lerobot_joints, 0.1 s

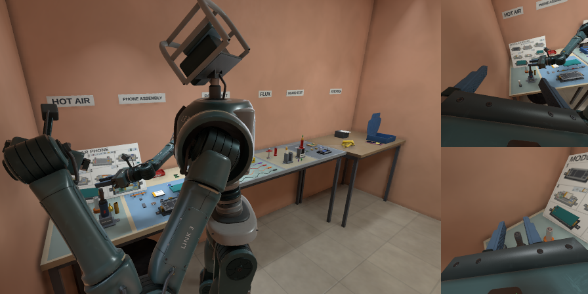R joints 37 57 -76 118 -34 -60 -80, 517 -226 210, 98 1 -21, 1 -100 0, 38. L joints 27 34 11 127 -87 81 -43, 422 175 471, 44 -86 -25, -85 -31 -43, 110. Torso joints 510. Base. Camera 92 691 637, -11 -95 -29, -99 12 0
{"right_j1.pos": 37.2, "right_j2.pos": 56.6, "right_j3.pos": -76.2, "right_j4.pos": 117.6, "right_j5.pos": -33.8, "right_j6.pos": -59.9, "right_j7.pos": -80.5, "right_grip.pos": 34, "left_j1.pos": 27.0, "left_j2.pos": 34.5, "left_j3.pos": 10.7, "left_j4.pos": 126.6, "left_j5.pos": -86.8, "left_j6.pos": 81.0, "left_j7.pos": -43.5, "left_grip.pos": 100, "t1.pos": 509.9, "forward.pos": 0.0, "left.pos": 0.0, "turn_left.pos": 0.0}

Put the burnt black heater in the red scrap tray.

{"right_j1.pos": 34.8, "right_j2.pos": 53.3, "right_j3.pos": -78.8, "right_j4.pos": 111.6, "right_j5.pos": -44.6, "right_j6.pos": -60.5, "right_j7.pos": -73.1, "right_grip.pos": 24, "left_j1.pos": 27.2, "left_j2.pos": 34.6, "left_j3.pos": 10.7, "left_j4.pos": 126.6, "left_j5.pos": -86.8, "left_j6.pos": 81.0, "left_j7.pos": -43.3, "left_grip.pos": 100, "t1.pos": 508.7, "forward.pos": -0.1, "left.pos": 0.0, "turn_left.pos": 0.0}
